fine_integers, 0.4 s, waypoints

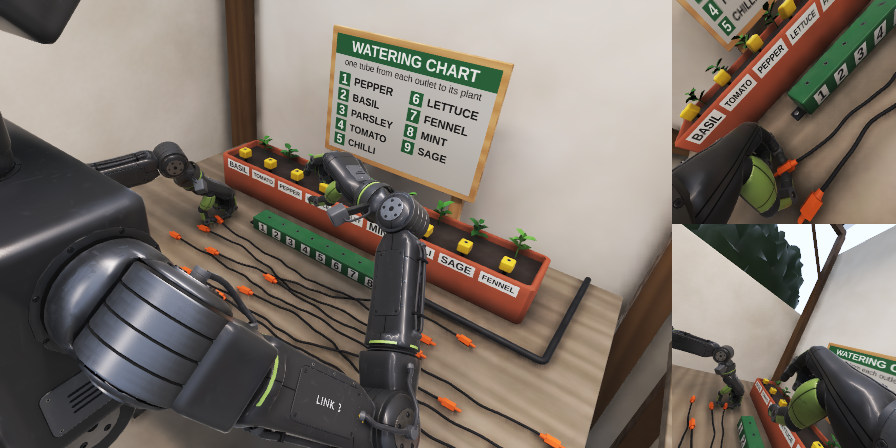R 495 -28 254, 13 76 -64, 36 57 74, 23, tips 15 20 125, 15 72 126, 6 43 74, -10 40 66, -21 39 59. L 552 300 -4, -1 0 -100, -97 23 1, 5, tips 17 -28 107, 19 -51 107, 6 -45 63, -10 -42 57, -22 -41 51. Base. Camera -97 -470 664, 70 45 -56, 58 -81 8
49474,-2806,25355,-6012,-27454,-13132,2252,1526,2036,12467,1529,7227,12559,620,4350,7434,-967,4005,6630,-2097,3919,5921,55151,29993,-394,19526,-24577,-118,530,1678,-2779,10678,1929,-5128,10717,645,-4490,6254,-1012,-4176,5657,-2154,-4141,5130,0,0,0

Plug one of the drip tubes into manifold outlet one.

49511,-2792,25339,-6013,-27456,-13129,2219,1524,2020,12477,1517,7251,12561,613,4388,7474,-978,4000,6587,-2114,3920,5914,54595,28107,4485,18247,-24553,437,0,1682,-3114,10425,2046,-4425,10363,643,-4492,6243,-1038,-4185,5655,-2142,-4217,5049,-20,-11,0
